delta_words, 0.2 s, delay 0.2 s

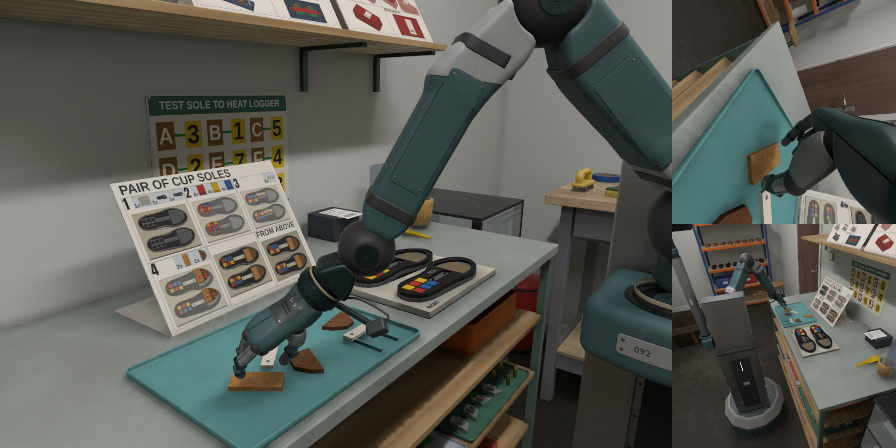R -106 380 648, -27 85 45, -85 0 -52, 34, tips 15 13 124, 15 81 125, 6 44 74. Base. Camera 422, 0 25 97, 100 0 0

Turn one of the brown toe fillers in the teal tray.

R right 2 up 1 away 2 tipaway 0 open 1t500500500i500501500m500500500 B431500499
